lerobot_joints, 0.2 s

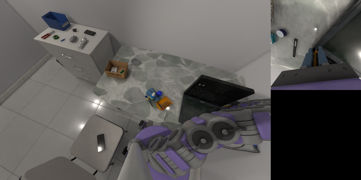R joints 12 21 19 13 -5 17 -104, 603 -353 59, 25 4 -97, -83 53 -19, 19. Torso joints 18. Base. Camera 26 173 796, 38 24 -89, 54 -84 0
{"j1.pos": 12.2, "j2.pos": 21.0, "j3.pos": 18.9, "j4.pos": 13.2, "j5.pos": -4.5, "j6.pos": 17.0, "j7.pos": -103.8, "grip.pos": 21, "t1.pos": 17.6, "forward.pos": 0.0, "left.pos": 0.0, "turn_left.pos": 0.0}

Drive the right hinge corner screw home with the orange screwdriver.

{"j1.pos": 12.1, "j2.pos": 21.2, "j3.pos": 19.0, "j4.pos": 13.1, "j5.pos": -4.2, "j6.pos": 16.9, "j7.pos": -104.0, "grip.pos": 0, "t1.pos": 17.5, "forward.pos": 0.1, "left.pos": 0.0, "turn_left.pos": 0.0}
